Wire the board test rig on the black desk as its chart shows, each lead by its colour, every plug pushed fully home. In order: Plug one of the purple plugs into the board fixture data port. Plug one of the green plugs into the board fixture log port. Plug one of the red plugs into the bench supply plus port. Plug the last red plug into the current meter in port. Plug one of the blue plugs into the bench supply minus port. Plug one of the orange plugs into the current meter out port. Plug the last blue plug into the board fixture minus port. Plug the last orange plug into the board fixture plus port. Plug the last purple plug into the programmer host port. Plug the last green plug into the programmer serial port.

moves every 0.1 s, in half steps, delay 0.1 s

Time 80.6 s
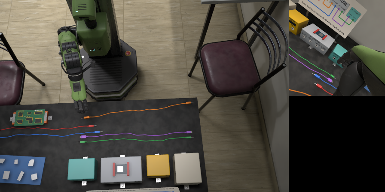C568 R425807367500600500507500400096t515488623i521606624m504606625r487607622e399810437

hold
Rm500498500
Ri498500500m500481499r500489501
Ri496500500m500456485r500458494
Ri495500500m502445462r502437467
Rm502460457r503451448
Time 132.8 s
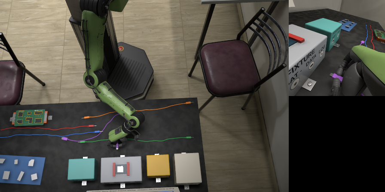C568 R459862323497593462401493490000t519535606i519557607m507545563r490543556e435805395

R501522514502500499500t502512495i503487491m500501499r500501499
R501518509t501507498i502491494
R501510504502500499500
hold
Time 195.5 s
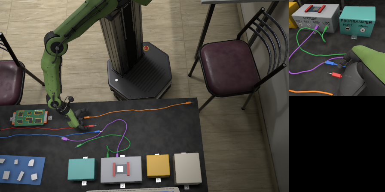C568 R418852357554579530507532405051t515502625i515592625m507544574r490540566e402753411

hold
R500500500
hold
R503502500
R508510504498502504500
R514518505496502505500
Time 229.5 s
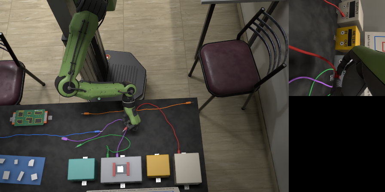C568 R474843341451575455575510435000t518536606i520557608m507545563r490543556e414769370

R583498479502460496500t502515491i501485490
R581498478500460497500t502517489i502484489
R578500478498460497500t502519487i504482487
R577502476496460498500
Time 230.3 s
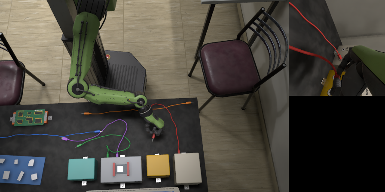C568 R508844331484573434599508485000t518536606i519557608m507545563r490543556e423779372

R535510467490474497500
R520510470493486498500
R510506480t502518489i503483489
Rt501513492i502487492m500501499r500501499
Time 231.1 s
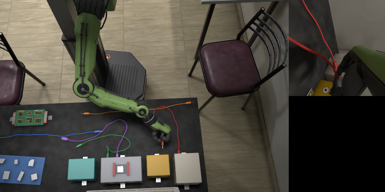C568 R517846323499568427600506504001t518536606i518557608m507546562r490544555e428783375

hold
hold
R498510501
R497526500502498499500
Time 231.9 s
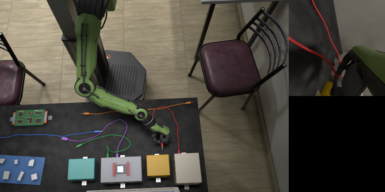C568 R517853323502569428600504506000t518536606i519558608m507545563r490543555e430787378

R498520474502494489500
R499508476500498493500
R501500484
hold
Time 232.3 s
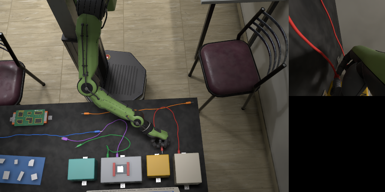C568 R517858318510570429599496510000t518536606i519558608m507545563r490543555e432789379

hold
hold
R501498494497502502500
R502498489496504505500
R502500486497504502500
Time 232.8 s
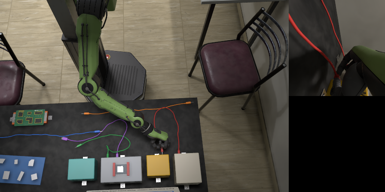C568 R517858317509569428599497510000t518536606i519558608m507545563r490543555e433789379

R501502487
R500500493500502500500
R500498497
Rt501509496
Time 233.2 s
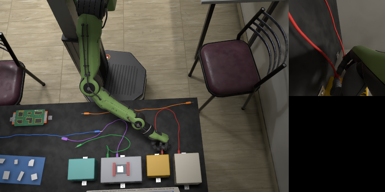C568 R517858315507568427600498507000t518536606i519558608m507545563r490543555e435789379

hold
Rt502512494i502488493
R499500496499500498500t502514492i502487491
R501500492t501513493i501487492
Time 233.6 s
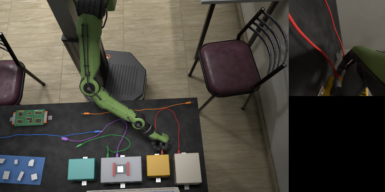C568 R517858314507568427600498507000t519536606i520558608m507545563r490543555e435789379

R503500490500500497500
R502502489500500497500t501516491i501485490
R497502490t502518489i504484489
R497500492t502520488i504482488
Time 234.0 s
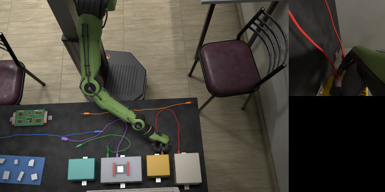C568 R518858313508568427600496507000t519536606i519557608m507545563r490543555e436789379

R497502490499500498500
R497504490
R496502488
R495502486
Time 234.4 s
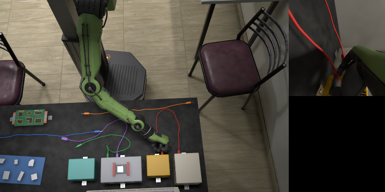C568 R517858312509568427600495507000t520536606i518557608m507545563r490543555e436789379

R495504486
R495504486
R494504485499500498500
R494504482
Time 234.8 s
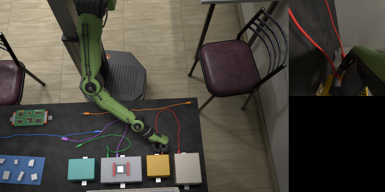C568 R517858312509568427600495507000t521536606i518557608m507545563r490543555e437789379

hold
R494504485500502500500t498519488
R493504488
R495504489
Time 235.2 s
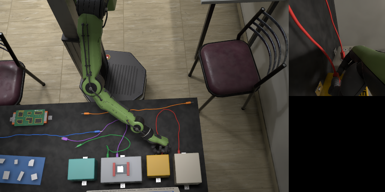C568 R517858310510568427599493508000t522536606i518557608m507545563r490543555e437789378

R495504489500502500500
hold
hold
R498502494500500500500t499510495i502490495
R502500499t500501500i500499500
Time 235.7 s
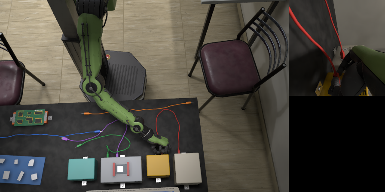C568 R517858310510568427599493507000t522536606i518557608m507545563r490543555e437789378

Rt500498500i500501500
R500498500t500497501i499503500
R498486507501500502500t500496500i499504500
R493472518504498502500t499494501i499507500m500499503r500499503
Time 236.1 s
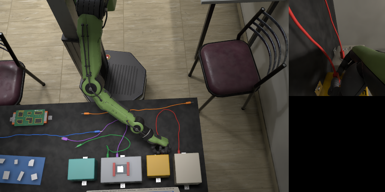C568 R517858310510568427599493507003t522534606i518559608m507545563r490543555e437789378

R484466529510500497500t497496501m500499507r500498506
R474468536520500493500t497498500m500498507r500497507
R468476541527500490500t497499499m500500506r500498506
R465486540532500489500m500500505r500500505
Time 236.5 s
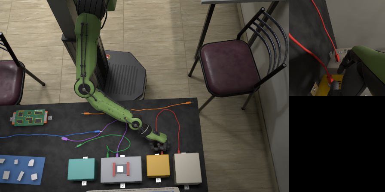C568 R515852315511573432599491507010t519529607i517565608m507543569r490541561e428782374

R462496540535500490500
R463502537534500492500
R462506536535500494500
R460508534536500496500
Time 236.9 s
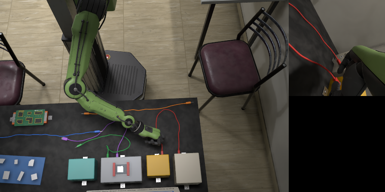C568 R508851324517585451598482504011t518528606i517566608m507543574r490541566e420771368

R460508534538500497500
R462506536536502498500
R462504536536504501500
R462504536534502505500
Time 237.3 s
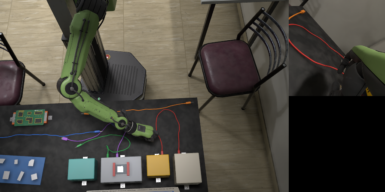C568 R499853333519595477598480497011t518528606i517566608m507543574r490541566e417762365

R466502532525500507500
R476498525516498508500
R488498514509498506500
hold
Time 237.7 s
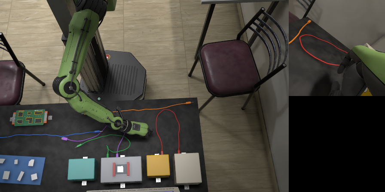C568 R493853339515599492599484494011t518528606i517566608m507543574r490541566e417757363

hold
hold
B503500502
B511500507
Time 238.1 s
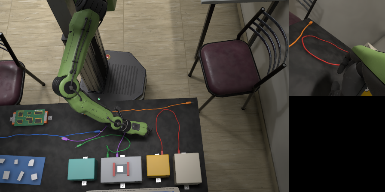C568 R492853339514599494599485494011t518528606i517566608m507543574r490541566e417756362

B523500514
B535501522
R508502501 B546501528
B556502533
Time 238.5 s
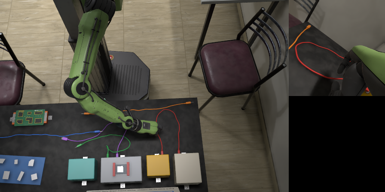C568 R510853341515599494599485499011t518528606i517566608m507543574r490541566e429756361

B562502537
R503498500 B566502540
B567502540
B568503541
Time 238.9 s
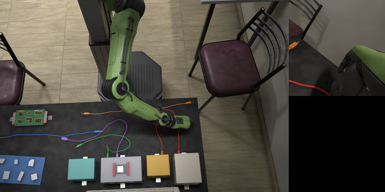C568 R551853349515599496598485509011t518528606i517566608m507543574r490541566e467756360

B564502539
B558502534
B550502530
B540501525
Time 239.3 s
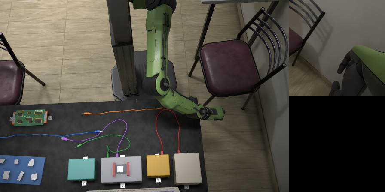C568 R591853361515599498597486520011t518528606i517566608m507543574r490541566e508756363

B529501516
R494500499 B516500509
B506500501
B500500491
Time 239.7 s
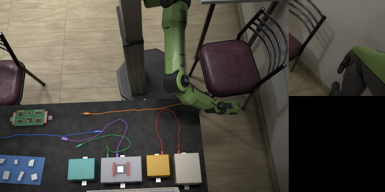C568 R607853368515599498596486525011t518528606i517566608m507543574r490541566e527756366

B499500481
B499500470
R502502499 B500500460
B500500450
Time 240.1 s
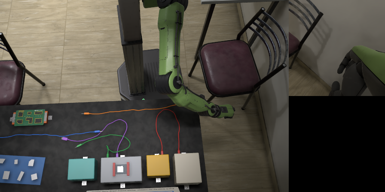C568 R598853361515599497597486518011t518528606i517566608m507543574r490541566e521756365

R499500498 B500500442
B500500434
R497500500 B500500428
B500500423
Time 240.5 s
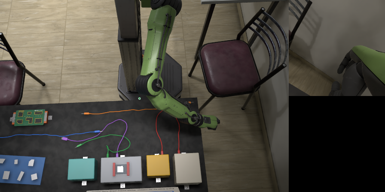C568 R571853344514599494599485499011t518528606i517566608m507543574r490541566e495756364

R500500500500502500500 B500500420
B500500418
R500500500500500500500 B500500416
B500500417
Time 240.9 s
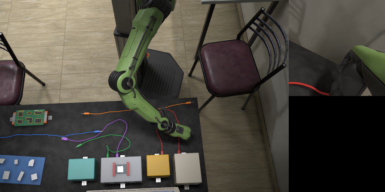C568 R540854333513599492596486477011t518528606i517566608m507543574r490541566e474756367

B500500419
R501498502 B500500423
B500500428
B500500434
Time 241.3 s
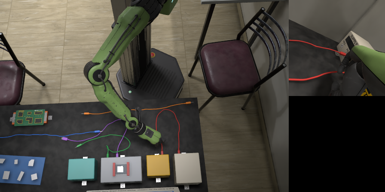C568 R504853329511599489589486456011t518528606i517566608m507543574r490541566e447756377

B500500442
R503500500 B500500450
B500500460
B500500470
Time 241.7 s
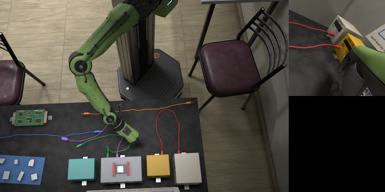C568 R479854330509599487580485442011t518528606i517566608m507543574r490541566e429756389

B500500481
R503498500 B500500491
hold
hold
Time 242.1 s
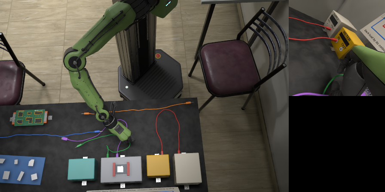C568 R472853332508599487578485439011t518528606i517566608m507543574r490541566e423756394

hold
hold
R485502503504500499500
R468502506510500497500
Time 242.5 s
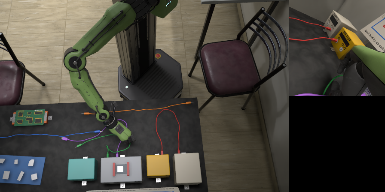C568 R472853332508599487578486439011t518528606i517566608m507543574r490541566e423756393

R444504509518506494500
R429502512525512489500
R421502513525518484500
R421500513524520482500
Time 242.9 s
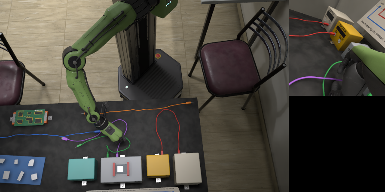C568 R458854335515599502572490431011t518528606i517566608m507543574r490541566e422754393

R423500514523524483500
R426498514521526485500
R429500515518528484500
R432500515517528485500
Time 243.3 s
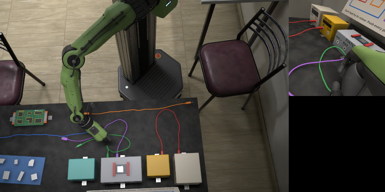C568 R444854338527596512559494420011t518528606i517566608m507543574r490541566e421756396

R435502513515530487500
R439504512513532488500
R444506511512532489500
R448508511512532489500
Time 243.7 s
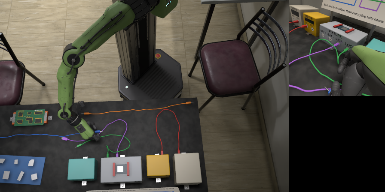C568 R432854340539591515540498408011t518528606i517566608m507543574r490541566e420761401

R453514510510534490500
R460518510510534493500
R473522507505526496500
R485522503500518500500
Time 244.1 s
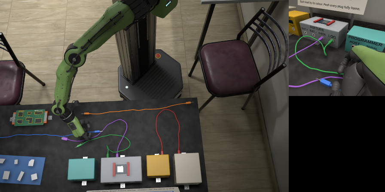C568 R423857342548587511517503402011t518528606i517566608m507543574r490541566e421766404

R493516500498510501500
R498506501
hold
hold
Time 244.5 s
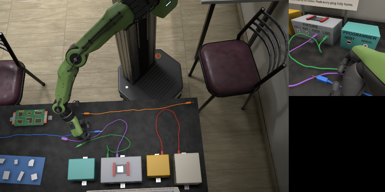C568 R421860342549587508511502401011t518528606i517566608m507543574r490541566e421769406

hold
hold
R500498500
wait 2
R500498500
hold
R500498500500500500500t499495501i499504500
R502496503503500500500t498488502i499513500
R505494504504498499500t497485508i498520512
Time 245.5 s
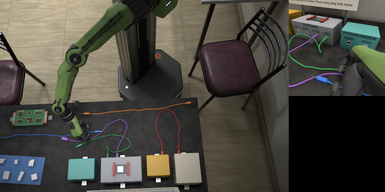C568 R421859342549587508511503401016t517525607i517568608m507543574r490541566e421769406

R506492505506498498500t499483515i499518517
R506492508509500499500t500486515i499511513
R506492508509500499500t500490509i500504505
R506492505507498500500t501495503i500502501
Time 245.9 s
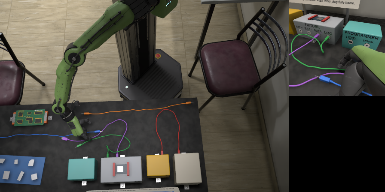C568 R422858344549586513512508401047t516505623i515590625m507543574r490541566e420766405

R506492505507498500500
R506490508510500500500
R506490508513502501500t499499500
R508490507513502501500
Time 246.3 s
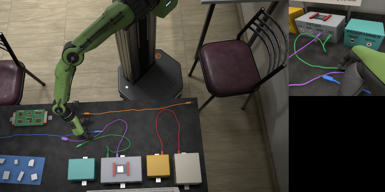C568 R423856345549585519513514402051t516502624i515592625m507543574r490541566e419762404

R509490509513500501500t499500500
R507492510513500501500
R506494508510500500500
R506494505507500500500
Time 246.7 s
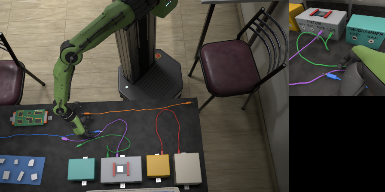C568 R425854347549583526512523404051t515502625i515592625m507543574r490541566e418757402

R504494505507500500500
R504494505
R504494505506498501500
R505494504506500501500
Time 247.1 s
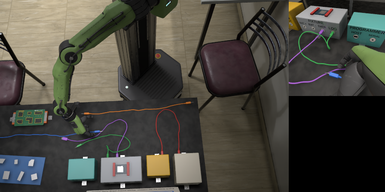C568 R426853348549582529512527404051t515502625i515592625m507543574r490541566e418755401

R502496503504500499500
hold
hold
hold
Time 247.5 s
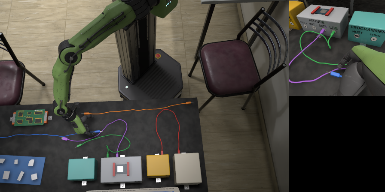C568 R426853349549581531512529405051t515502625i515592625m507543574r490541566e418754400

hold
R510510503500502503500
R515520504498504504500
R514526505496506505500
R507526502492506506500
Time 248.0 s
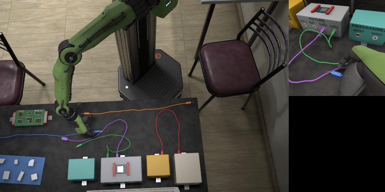C568 R428855349548582530510529405051t515502625i515592625m507543574r490541566e417754401

R501522502492504506500
R501518502495504504500
R498510511497500500500
R495504521499494496500
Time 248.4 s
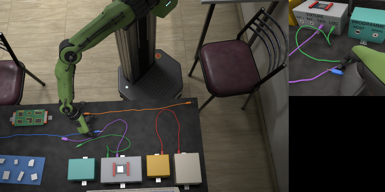C568 R428859350547585525506525403051t515502625i515592625m507543574r490541566e417757403

R493500525499492496500
R495498524501492494500
R495486511504492495500
R496472501508492494500
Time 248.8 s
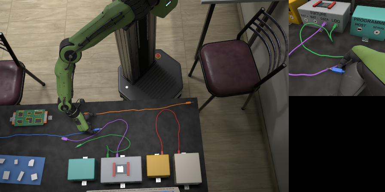C568 R427860354548584527511524404051t515502625i515592625m507543574r490541566e416758405

R492468496506494495500
R489474498504496495500
R493484500502498496500
hold
